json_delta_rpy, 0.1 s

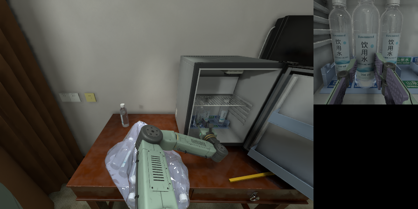R 917 88 117, 87 50 0, 50 -87 0, 34. Base. Camera 235 45 590, 76 44 -48, 50 -87 0

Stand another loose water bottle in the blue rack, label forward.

{"arm": {"position": {"x": 2.6, "y": 1.5, "z": 0.0}}}
